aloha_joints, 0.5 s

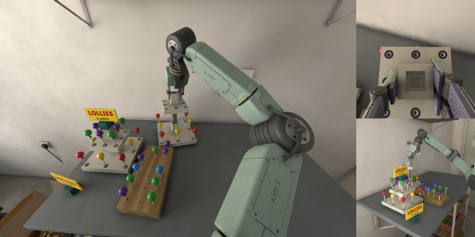R joints 23 109 -58 92 -88 97 39, 728 264 255, 41 30 -86, 58 -82 0, 37. Torso joints 581. Base. Camera 238 35 471, 77 33 -54, 39 -92 0
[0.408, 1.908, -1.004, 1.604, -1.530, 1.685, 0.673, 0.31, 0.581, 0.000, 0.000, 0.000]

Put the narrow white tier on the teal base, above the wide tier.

[0.460, 1.803, -1.087, 1.767, -1.601, 1.595, 0.739, 0.23, 0.581, 0.000, 0.000, 0.000]
